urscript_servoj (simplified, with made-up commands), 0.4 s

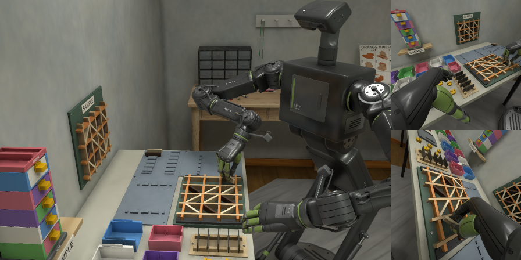R joints 65 43 -96 137 20 -90 86, 367 -109 54, 6 -7 -100, 99 15 5, 3, tips 15 37 124, 23 55 126, 6 55 125, -10 35 62, -21 40 53. L joints 58 51 -48 65 117 -76 -35, 534 272 146, -26 -46 -85, -70 70 -16, 96, tips 15 12 123, 21 -106 124, 4 -106 125, -13 -107 122, -28 -104 102. Torso joints 418. Base. Camera 1103 815 731, -50 -78 -38, -84 54 -2
right: servoj([1.1315, 0.7488, -1.6694, 2.3888, 0.3560, -1.5705, 1.5020])
right: rq_move(247)
right: set_thumb([0.015, 0.037, 0.124])
right: set_index([0.023, 0.055, 0.126])
right: set_middle([0.006, 0.055, 0.125])
right: set_ring([-0.010, 0.035, 0.062])
right: set_little([-0.021, 0.040, 0.053])
left: servoj([1.0110, 0.8863, -0.8431, 1.1432, 2.0442, -1.3277, -0.6035])
left: rq_move(0)
left: set_thumb([0.015, 0.012, 0.123])
left: set_index([0.021, -0.106, 0.124])
left: set_middle([0.004, -0.106, 0.125])
left: set_ring([-0.013, -0.107, 0.122])
left: set_little([-0.028, -0.104, 0.102])
set_torso([0.418])
set_base([0.000, 0.000, 0.0000])

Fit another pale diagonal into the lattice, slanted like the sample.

right: servoj([1.1098, 0.7499, -1.6904, 2.3878, 0.3030, -1.5704, 1.5111])
right: rq_move(255)
right: set_thumb([0.017, 0.054, 0.118])
right: set_index([0.022, 0.047, 0.122])
right: set_middle([0.005, 0.048, 0.121])
right: set_little([-0.021, 0.040, 0.054])
